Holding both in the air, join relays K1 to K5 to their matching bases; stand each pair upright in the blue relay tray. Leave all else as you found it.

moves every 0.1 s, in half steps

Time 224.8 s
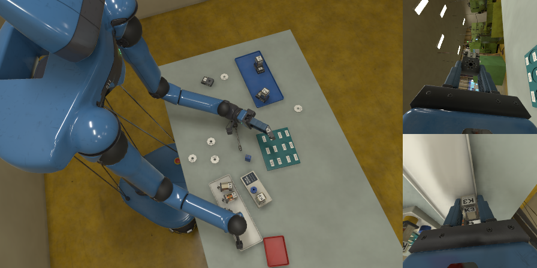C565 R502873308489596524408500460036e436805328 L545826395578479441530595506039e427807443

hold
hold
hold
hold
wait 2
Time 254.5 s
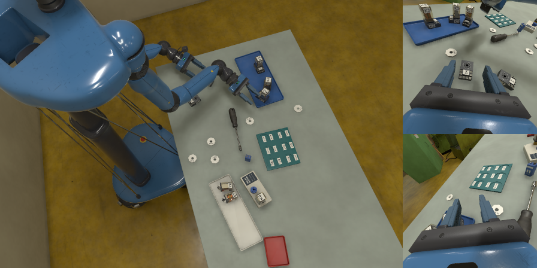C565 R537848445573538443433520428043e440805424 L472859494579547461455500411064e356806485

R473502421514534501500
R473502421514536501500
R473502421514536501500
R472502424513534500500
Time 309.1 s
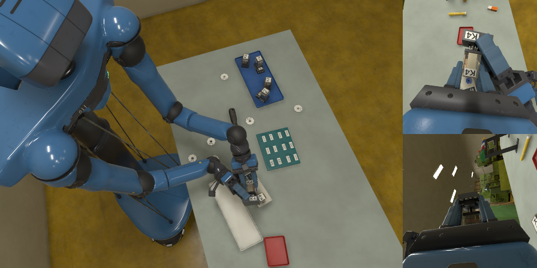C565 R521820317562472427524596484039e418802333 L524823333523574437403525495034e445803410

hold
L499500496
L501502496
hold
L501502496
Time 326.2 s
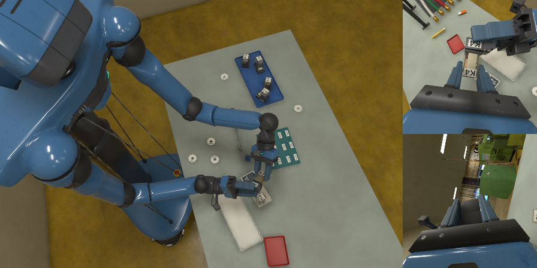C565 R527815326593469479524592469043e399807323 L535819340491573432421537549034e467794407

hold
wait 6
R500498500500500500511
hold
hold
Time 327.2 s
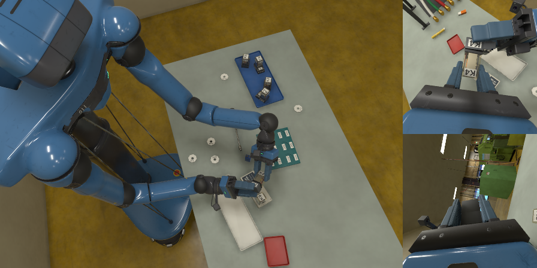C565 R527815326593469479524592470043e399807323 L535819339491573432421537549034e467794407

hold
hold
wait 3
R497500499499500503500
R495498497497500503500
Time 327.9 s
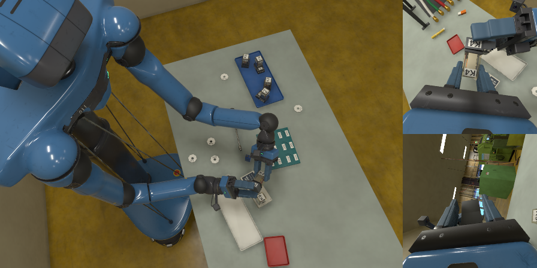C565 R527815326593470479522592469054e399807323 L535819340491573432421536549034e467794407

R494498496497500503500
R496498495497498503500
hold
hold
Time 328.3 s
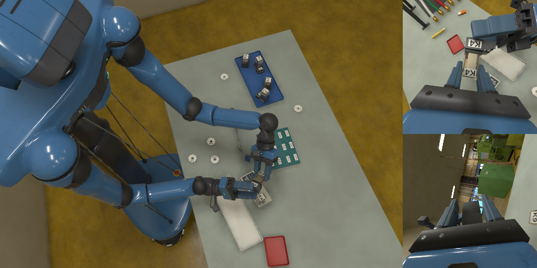C565 R527815325594471480521592467054e397807322 L535819339491573432421537549034e467794407

hold
R498500501500500500460
R498498501500500500460
R500498500500500500460
hold
R500500500500500500460
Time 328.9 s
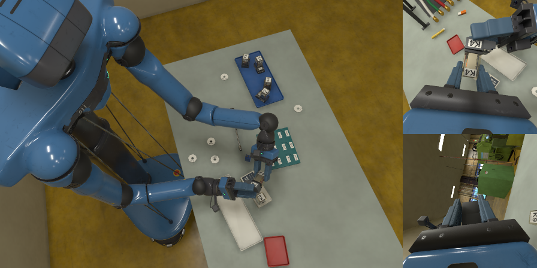C565 R527815325594471480521592467039e397807322 L534819340491573432421537549034e467794407

R498500501500500500490
R501498504500500500490 L497498497
R502498508500498500490 L494498494498500501500
R506498513 L490496489496502501500
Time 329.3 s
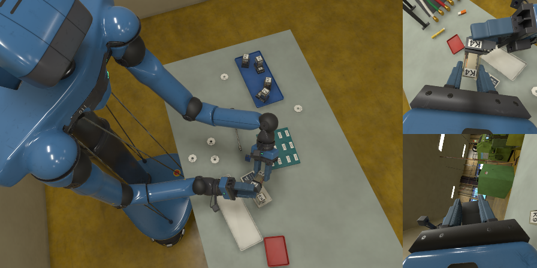C565 R527815325594471480521592467039e397807322 L534819340491573432421536549034e467794407

R507498516498496501500 L488496483
R511498522498494501500 L485496480494504502500
R515498527498492501500 L481496475
R516498529 L479496473493506504500
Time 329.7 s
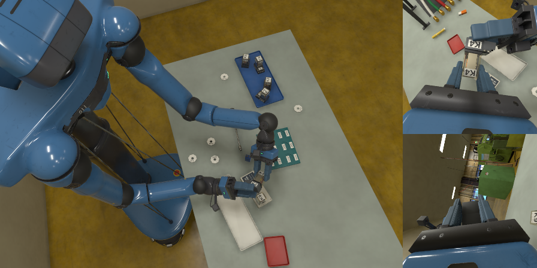C565 R527815326593470479522592467039e398807323 L534819340492573432421537549034e466794407

R513498527499490503500
R511498522 L482498476493506504500
R509500514497494503500 L488500483496502501500
R504500505497498503500 L495500491498500501500
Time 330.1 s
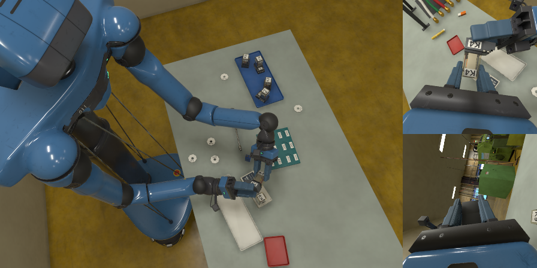C565 R527815326593470480522592468039e397807323 L534819340491572431421537549034e467794407

R499500498499500503500 L501502497500500500500
R498500494 L505502503502498499500
hold
hold
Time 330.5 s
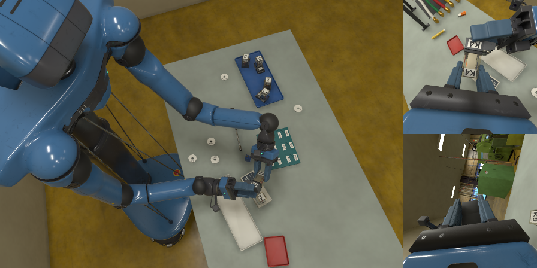C565 R527815325594471480521592468039e397807322 L534819339490572431421536549034e467794407

hold
R497500499 L501500504501500497500
R500500500500500500515 L500498500500500500500
L500498500
hold
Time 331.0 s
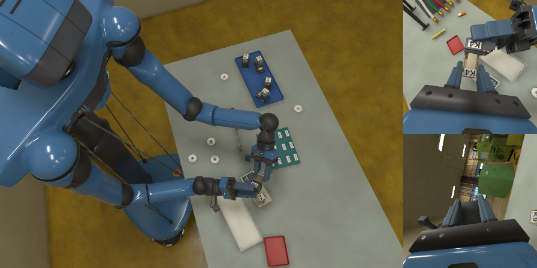C565 R527815325594471480521592468039e397807322 L534819339490572431421536549034e467794407

hold
hold
hold
hold
R496498495 L505500509
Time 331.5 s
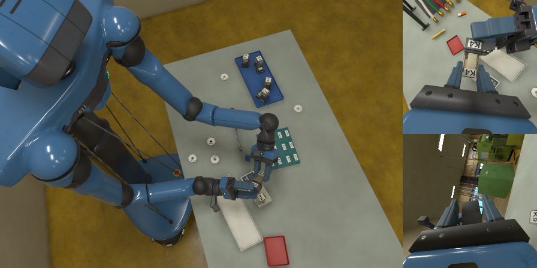C565 R527815325594471480521592468054e397807322 L534819339490572431421536549034e467794407

R490496489 L513504521
R479492473 L524508547507500496500
R472486459 L530512574516498491500
R468470447 L525512595523496486500
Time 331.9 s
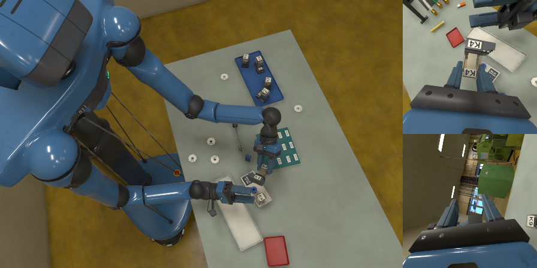C565 R523813319594472480521592468054e392807321 L539821349493576436422536551034e468794410

R468456441 L516512606530496484500
R473450444 L507512613534496483500
R479452450 L504510615534496483500
R486464464 L504510615532496483500
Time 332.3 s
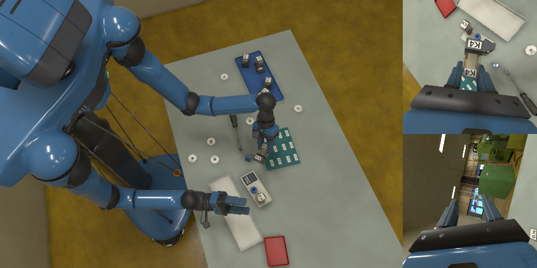C565 R518803307594472481521592468054e384807321 L541824374506589456424533557034e464797415

R493480479 L504510615532496483500
R497490490 L504510615534494483500
L504508615534494481500
L502508615534496481500
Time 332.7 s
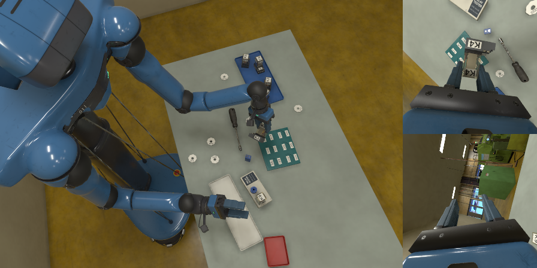C565 R517800304594472480521592468054e382807322 L542826399519596479426528562034e457800420

L502506615534496483500
L502506615534496483500
L502506617534496483500
L504504616534494483500
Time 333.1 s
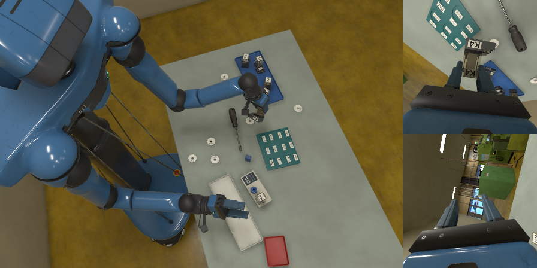C565 R517800304594471480521592468054e382807322 L542828425532595505428521566034e450803423

L504502615536494480500
R500500500 L502502615536496480500
L502502615534496481500
L502500615534496481500
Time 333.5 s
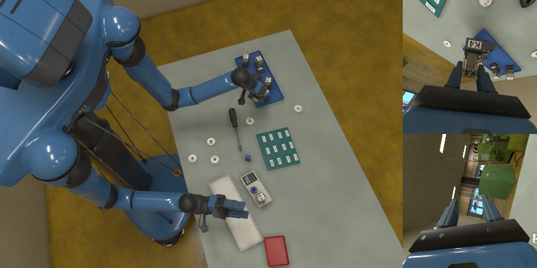C565 R517800304594471480521592468054e382807322 L542828447543586527428515568034e442805426

L501500613534496483500
L501504613534494483500
L501508613536494480500
L500522605536496480500
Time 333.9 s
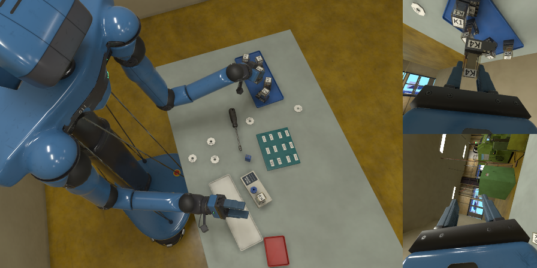C565 R517800304594471480521592468054e382807322 L543830476553568551427506568034e436806427

L501542592534496481500
L499568561527496485500
L499586528520498489500
L500584506
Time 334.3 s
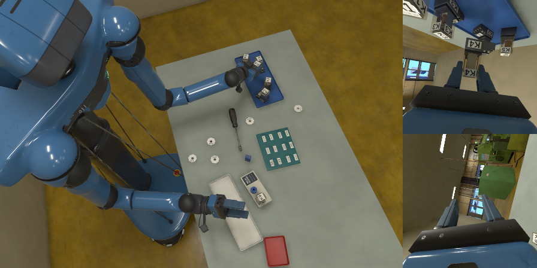C565 R517800304594471480521592468054e382807322 L542844490557550565425500566034e433807427

L501574497
L501556497
L499542498
L497528499
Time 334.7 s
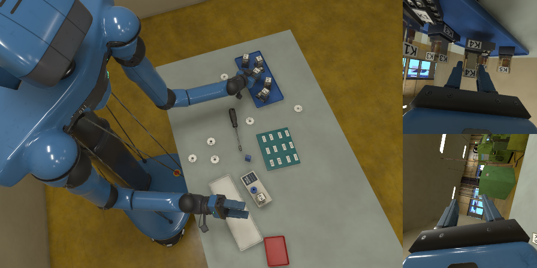C565 R517800304594472480521592468054e382807322 L543857490558549565425500566034e435806428

L497518499
L499512498
L500508500502500499500
L500504500
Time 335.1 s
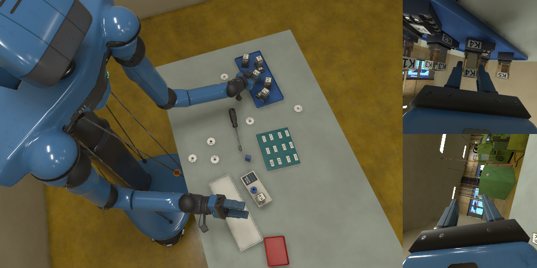C565 R517800304594471480521592468054e382807322 L543860490558549565425500566034e436806428

hold
hold
hold
L498500501500500500516
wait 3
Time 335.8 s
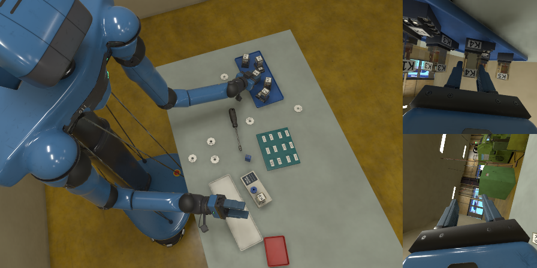C565 R517800304594471480521592468054e382807322 L542861490558548566425500566034e436806428

hold
hold
hold
hold
R499496509 L497492497
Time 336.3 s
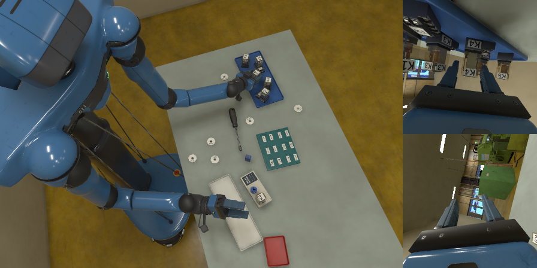C565 R517800304594471480521592468054e382807322 L542860490558548566425500566050e436806428

R498490520 L493482492
R495480535 L486462482
R491470551 L480442471
R488462567 L481432456
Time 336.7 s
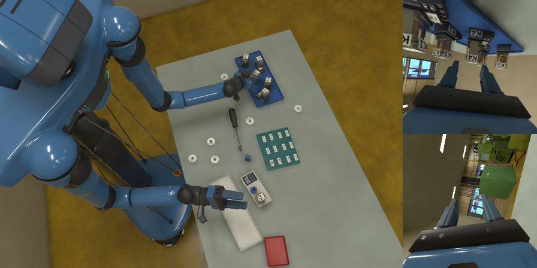C565 R515795314594472480521592468054e381807321 L539851485558549566425500566050e430807426

R487458576 L489428440
R489458575 L501432430
R493462568 L509438425
R495474550 L514444422
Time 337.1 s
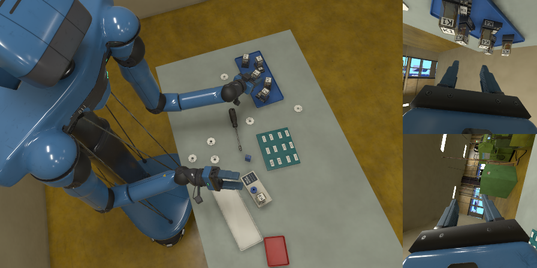C565 R513787329594472480521592468054e381807319 L539836469558548566425500566050e426807424

R497484530 L516444419
R498492513 L513446424
R499496503 L511452431
L511464450
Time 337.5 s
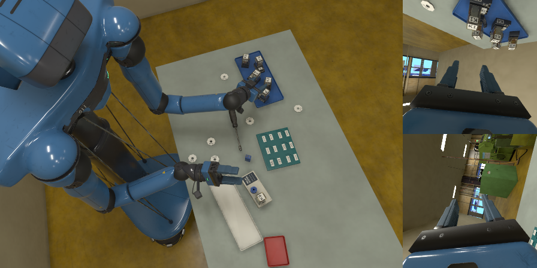C565 R512786332594472480521592468054e381807318 L542825453558548566425500566050e429807423

L509478470
L504490486
hold
hold
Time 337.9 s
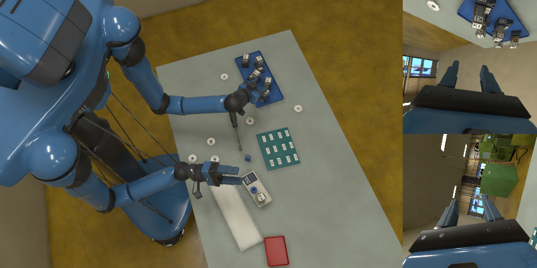C565 R512786332594471480521592468054e381807318 L543823451558548566425499566050e431807423

hold
hold
hold
hold
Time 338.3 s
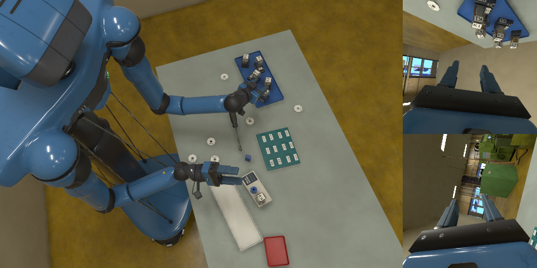C565 R512786332594471480521592468054e381807318 L543823451558548566425500566050e431807423

hold
hold
hold
hold
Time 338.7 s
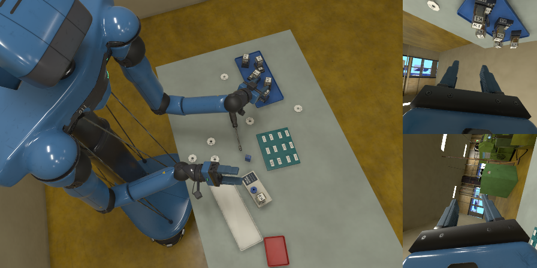C565 R512786332594471480521592468054e381807318 L543823451558548566425499566050e431807423

done
